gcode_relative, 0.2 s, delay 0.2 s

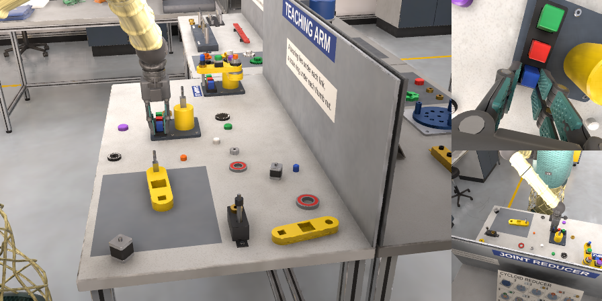R 647 143 43, 0 0 -100, 100 2 0, 27. Base. Camera 699 -1199 652, 9 88 -47, 99 -12 -2

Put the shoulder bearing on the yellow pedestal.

G91 G1 X5.1 Y-5.5 Z15.8
